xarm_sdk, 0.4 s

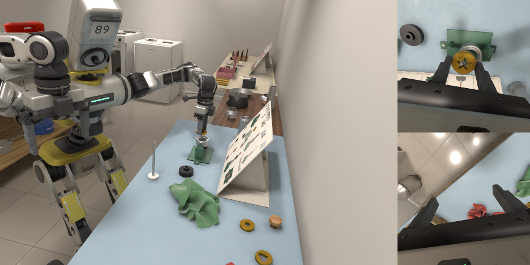R 375 -277 315, 0 0 -100, 0 100 0, 110. L 332 347 134, 0 0 -100, -29 96 0, 47. Base. Camera 955 -539 633, -53 73 -43, 78 62 9
right.set_servo_cartesian([374.7, -276.5, 314.8, 180.0, 0.0, 179.9])
right.set_gripper_position(850)
left.set_servo_cartesian([331.6, 347.0, 134.2, -179.7, 0.0, -162.9])
left.set_gripper_position(365)
base.move(0.0, 0.0, 0.0)

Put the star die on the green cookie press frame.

right.set_servo_cartesian([374.6, -276.6, 314.8, 180.0, 0.1, 179.9])
left.set_servo_cartesian([330.3, 354.7, 122.0, -179.9, 0.0, -162.9])
left.set_gripper_position(288)
base.move(-0.2, 0.0, 0.0)
